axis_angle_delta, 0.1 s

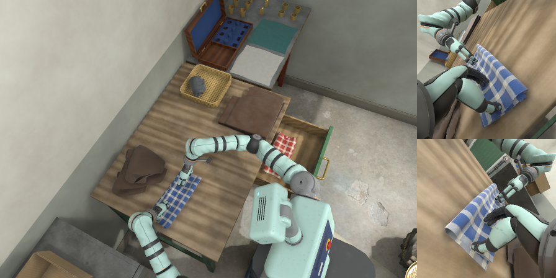R 655 -91 815, 11 2 -99, 9 100 3, 51, tips 12 7 104, 18 71 105, 3 71 105. L 671 98 817, 10 -4 -99, 10 99 -3, 51, tips 13 -8 104, 18 -71 105, 3 -72 105. Base. Camera 250 322 2148, 26 -43 -86, -89 -45 -5

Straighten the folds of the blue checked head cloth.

right position: 0.1 0.1 -0.1; gripper: 4.4; thumb: 0.0 0.6 0.0; index: 0.0 -0.5 0.0; middle: 0.0 -0.5 0.0
left position: 0.1 -0.1 -0.1; gripper: 4.4; thumb: 0.0 -0.5 0.0; index: 0.0 0.5 0.0; middle: 0.0 0.5 0.0
base: 0.0 0.0 0.0
